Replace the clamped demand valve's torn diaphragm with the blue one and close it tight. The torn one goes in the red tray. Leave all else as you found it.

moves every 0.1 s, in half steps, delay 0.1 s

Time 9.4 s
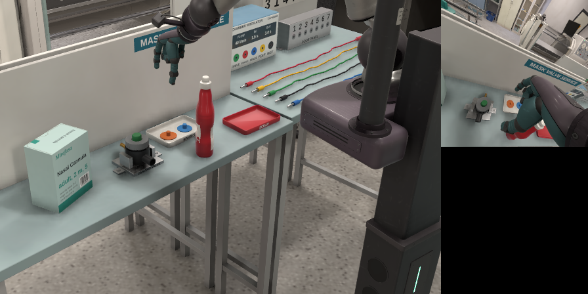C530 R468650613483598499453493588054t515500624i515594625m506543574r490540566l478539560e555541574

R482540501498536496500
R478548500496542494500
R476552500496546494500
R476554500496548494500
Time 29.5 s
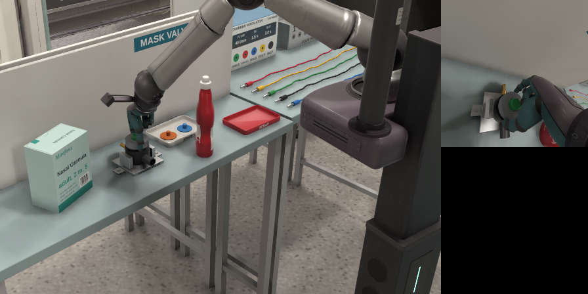C530 R449700615499600500487499599045t515505624i515587626m506543572r490540564l479539558e515587574

R504500494498626500500t501500500i499496500m500500502r500500502l500500501
R504500496498602500500i500496500
R504498496500576500500t500499500i500496500
R504498498500532500500i500501500
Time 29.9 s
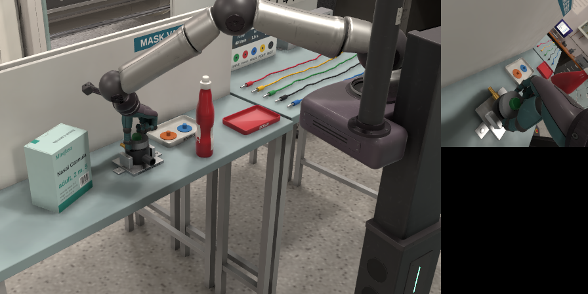C530 R449700615500600500552500585043t516506624i515584626m506543574r490540566l478539559e511603578

R504498498500492500500t500506500i500496500m500500499r500500499
R504496498500448500500t500514500i501488499m500500497r500500497l501500498e509448485
R502496498500414500500t501521499i502480498l501500497
R502496498500386500500t501521498i502479497m500500497r500500497
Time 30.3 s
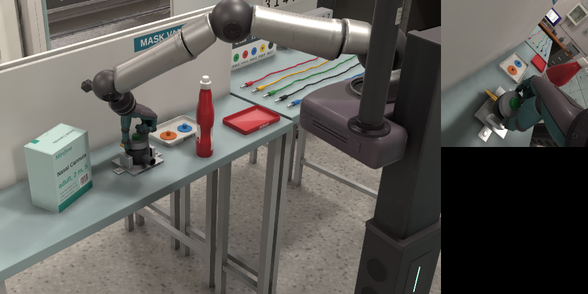C530 R449701615500600500546500589039t516509625i515582625m506543573r490540564l479539558e512597577

R502496500500372500500t501522497i502477496m500500497r500500497l501500497
R504496500500364500500t501523497m500500497r500500497
R504496498500362500500m500500497r500500497l500500498
R504496498500360500500i502479497m500500497r500500497l500500498
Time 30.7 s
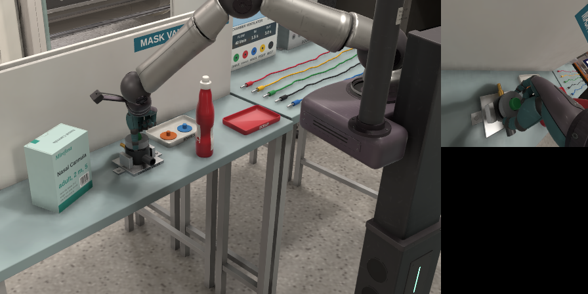C530 R449701615500600500476500597038t516509625i515581625m506543569r490540561l479539555e517582573

R504496496500360500500
R504496496500362500500m500500497r500501498l500501498e501500484
R506496496498362500500
R506496498498368500500
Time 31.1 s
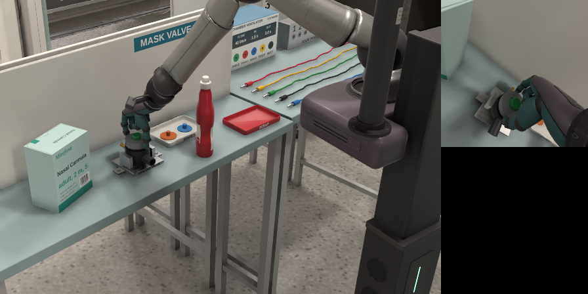C530 R448700615500600501413500550038t516509625i515581625m506543565r490541558l479540553e519579572

R506496498498376502500t499523497m500501498r499501498l500501499e484532547
R506496500498398502500
R506496500498424502500
R506496502500454500500m500501499r500502499l500501499
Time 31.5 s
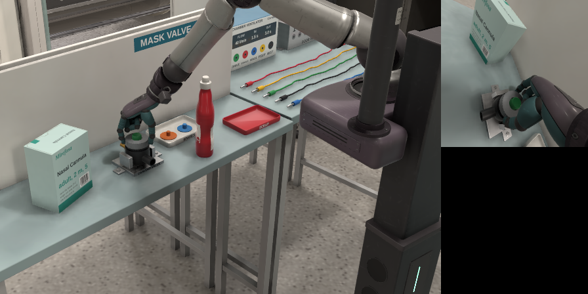C530 R449700614500600500401500485038t515511624i514582625m506544563r490542556l478541552e517584579

hold
R504498502500492500500t501520497
hold
hold
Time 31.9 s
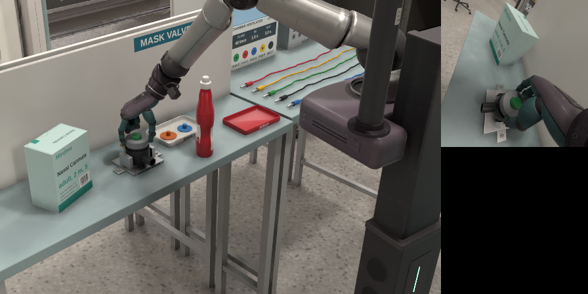C530 R449700614500600500405500470038t514512624i514584625m506545563r490543556l478542551e516585581

hold
R504498500500500500500
hold
hold
hold
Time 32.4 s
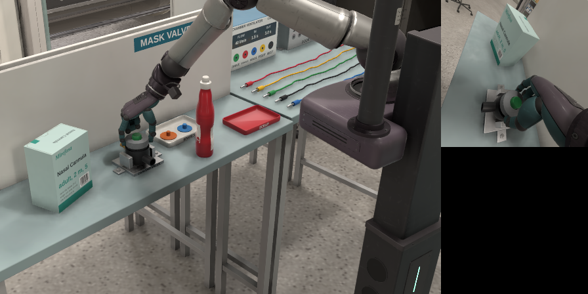C530 R449700614500600500405500469037t514512624i514584625m506545563r490543556l478542551e516585582

R502498502500518500500t501512499i502483499
R500496502500538500500t500503500i500496500
R500496502500568500500t500498500i499501500
R500498502500594500500t500496500i499503500
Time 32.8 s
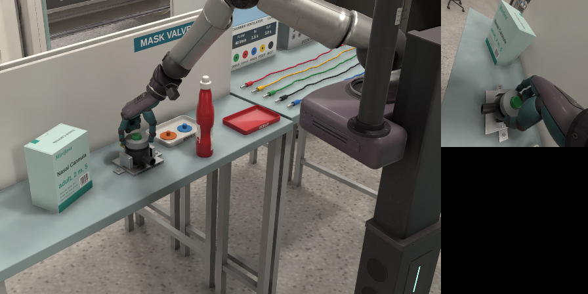C530 R449700614500600500401500486039t513511624i514586625m506545563r490543556l478542551e517583579

R500498502502616500500t501497500i500503500
R500500500502628500500
R500498500502634502500t501497500i501499500m500499502r500499502l500499501
R502496502502638502500m500499505r500498504l500498503
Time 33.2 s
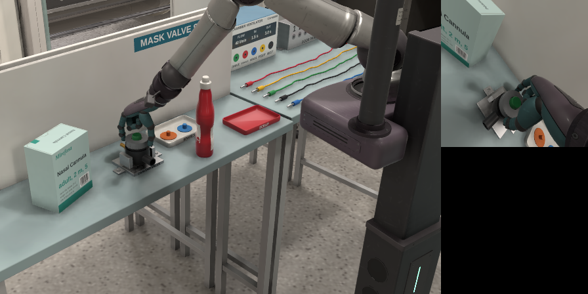C530 R449700614500600500414500552044t514508624i514588626m506545563r490543556l478542551e519579573

R504496500502640500500l501499503e490518519
R506498498500642500500l501499502
R506500496498642498500r500500501
R506500494498642498500l500500501
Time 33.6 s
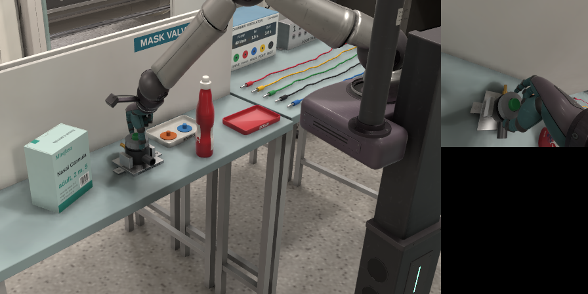C530 R449700615499600501477499597046t514505624i515587626m506544567r490541560l478540554e517583575

R506500494498636498500t501502500
R504500494498626500500t501500500i500496500m500499507r500499506l501499506
R504500494500604500500l501499505
R504498496500576500500i500496500
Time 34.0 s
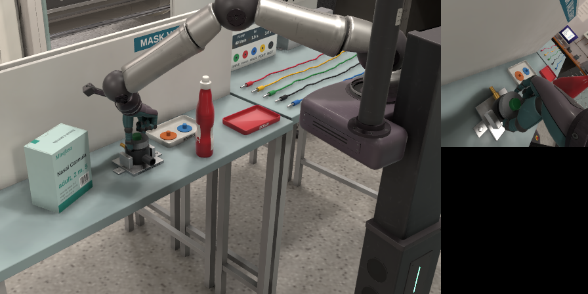C530 R449700615499600500547500588043t515505624i515584626m506543573r490540564l479539559e512599578

R504498496498532498500i500496500
R504498498498492500500t500503500i500497500
R504498498500448500500t501510500i501491499m500500498r500500499l500500499e509450487
R504496498500414500500t501518499i502484498m500500497r500500497l500500497
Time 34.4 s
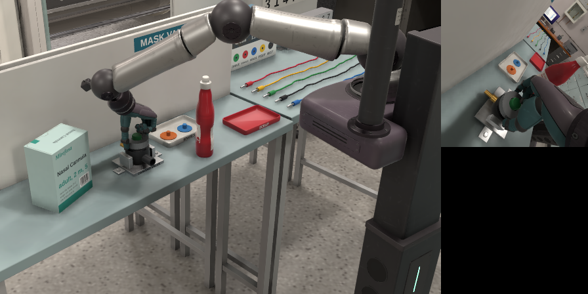C530 R449700615500600500552500586040t515507624i515582625m506543574r490540565l479539559e511601579

R502496498500388500500t501522498i502479497m500500497l501500497
R502496498500372500500m500500497r500500497
R502496498500364500500t501523497i502477496m500500497r500500497l501501498
R504496498500362500500m500500497l500500498
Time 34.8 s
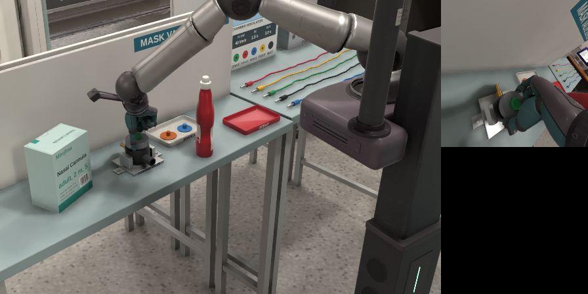C530 R449700615500600500486500599039t516508624i515580625m506543570r490540562l479539556e516585575

R504496496500360502500t500524497m500500497r500500497l500500498
R504496496500360502500m500500497l500500498
R506498496498360500500m500500497r500501497l500501498
R506496496498362500500e492514499
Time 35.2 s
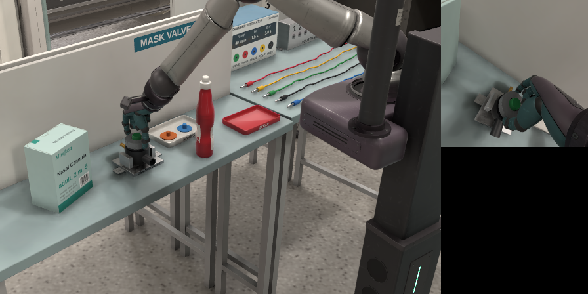C530 R448700615500600500419500558038t516509624i515580625m506543566r490540559l479540553e519578573

R508496499498368500500m500501497l500501498
R508496499500376502500r499501498
R506496500500398502500
R506496502500424502500
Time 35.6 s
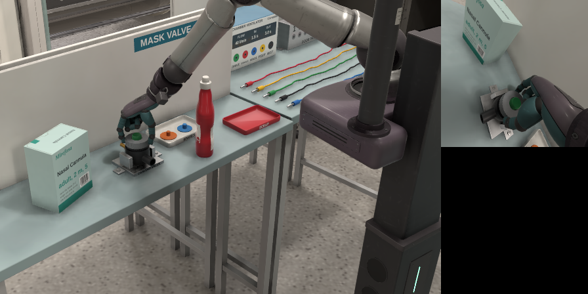C530 R449700614500600500400500491038t515510624i514582625m506544563r490542556l478541551e517582580

R506498502500454500500t500521497m500501499r500502499l500501499
hold
hold
hold
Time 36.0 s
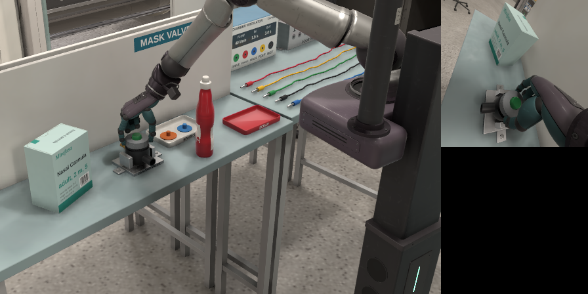C530 R449700614500600500404500471038t514511624i514583625m506545562r490543555l478542551e517583583

hold
R504498500500500500500
hold
hold
hold
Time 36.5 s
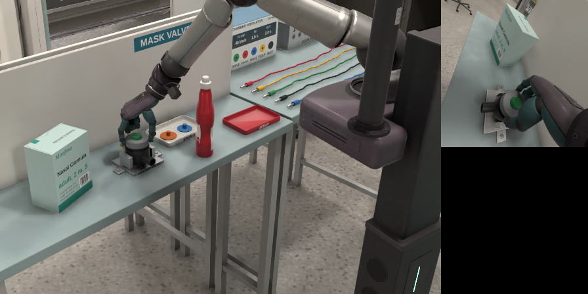C530 R449700614500600500405500470038t514512624i514584625m506545562r490543555l478542551e517583583

R502498502500518500500t501512499i502483499
R502498502500538500500t500503500i500496500
R502498502500568500500t500498500i500501500
R500498504500594500500t501496500i500503500
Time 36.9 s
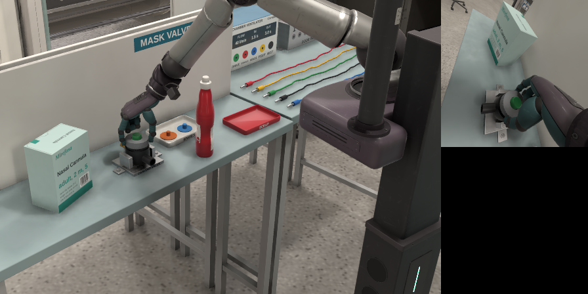C530 R449700614500600500402500481039t513511624i515585625m506545562r490543555l478542551e517582581

R500498504500618500500t501496500i500503500
R502498502500630500500
R500498500502638502500i500501500m500499504r500498504l500499503
R502498500502640500500i500499500m500498507
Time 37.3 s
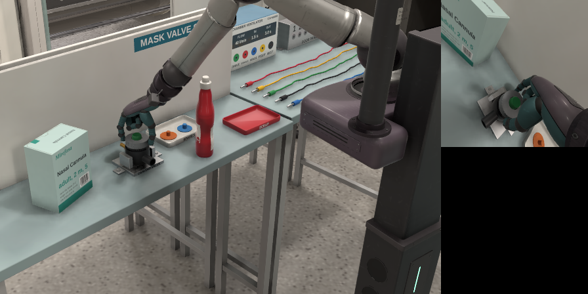C530 R449700615500600499410500544045t514507624i515588625m506545562r490543556l478542551e519578574

R504498498502642500500t501499500m500498507r500498507l501498506e488524499
R506498496500642500500m500500505
R506498496500642500500r500499503
R506498494498640498500t501501500r500500501
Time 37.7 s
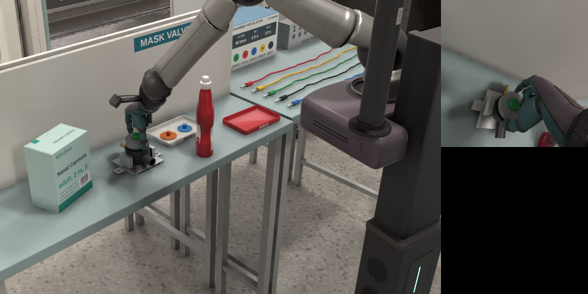C530 R449700615499600500469499595045t514505624i515587625m506543570r490541563l479540557e517584573

R504500494498634498500t501502500m500500501
R504500494498624498500t501501500i500494500m500500504r500500503l500499503
R504500494498602500500
R504498494500572500500i500495500
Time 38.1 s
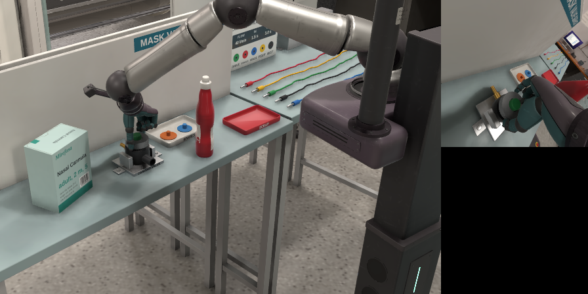C530 R449700615500600500542500591043t515506624i515584625m506544573r490540565l478539559e512600577

R504498496500530500500t500503500
R504498496500488500500t500511500i501491500m500500498r500500499l501501498
R504498498500444500500t501518499i502483498m500500497r500500497
R502496498500410500500t501522498i502478497m500500497l501500497e520416473
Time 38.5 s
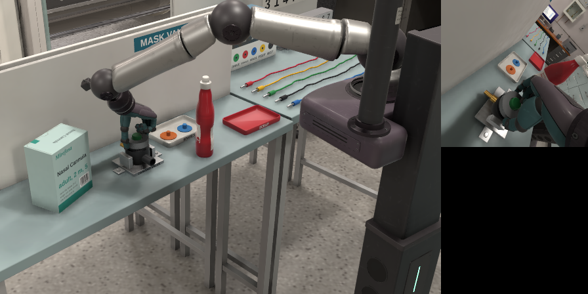C530 R449700615500600500555500584039t516509624i515582625m506544574r490540565l479539559e511600577

R502496500500386500500m500500497r500500497l501500497
R502496498500370500500t500523497i502477496m500500497r500500497
R504496498500364500500m500500497r500500497l500500498
R504496498500362500500t501524497m500500497r500500497l500500498
